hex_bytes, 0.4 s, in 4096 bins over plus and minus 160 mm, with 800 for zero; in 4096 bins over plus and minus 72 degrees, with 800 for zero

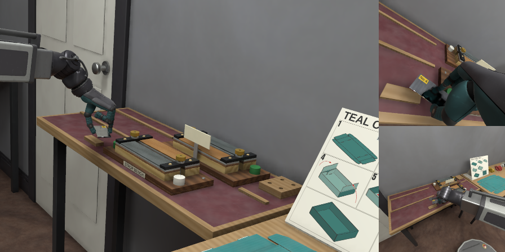R -226 464 1478, 2 100 1, 96 -2 29, 15, tips 15 22 122, 16 71 123, 7 32 70, -8 28 65, -16 31 57. Base. Camera 527, 2 28 96, 100 -9 0

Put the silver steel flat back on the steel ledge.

A137978D0808807649FFB800800800800800800800800800800800800800800800800800800
